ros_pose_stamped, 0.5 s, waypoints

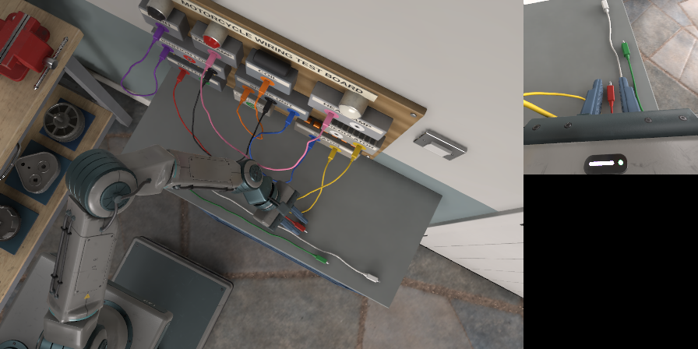R 507 -309 58, -13 -74 -66, -99 15 1, 23. Base. Camera 398 -256 1335, 14 7 -99, 45 -89 0
pose: {position: {x: 0.5069, y: -0.3089, z: 0.0584}, orientation: {x: 0.595, y: -0.690, z: 0.263, w: 0.317}}
gripper: {position: 0.0232}
base: {forward: 0.0000, left: 0.0000, turn_left: 0.000}

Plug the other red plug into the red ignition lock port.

pose: {position: {x: 0.5132, y: -0.2876, z: 0.0341}, orientation: {x: 0.596, y: -0.689, z: 0.264, w: 0.316}}
base: {forward: 0.0000, left: 0.0000, turn_left: 0.001}
